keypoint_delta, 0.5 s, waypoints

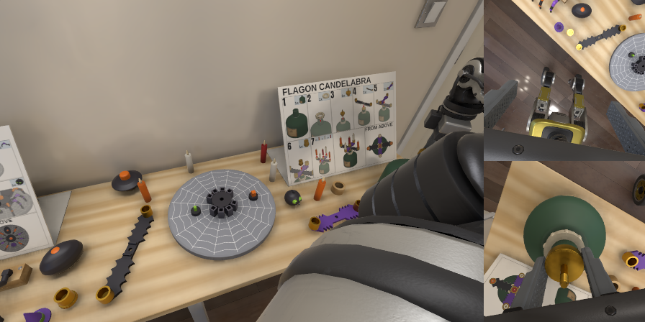R 485 380 459, 0 100 0, -51 1 -86, 42. L -310 18 109, 0 100 0, 67 0 74, 110. Base. Head -48 41. Camera 1317, 0 66 75, 100 0 0

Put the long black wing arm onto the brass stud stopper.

R500497501508500513490499484 L500500500 B500500500
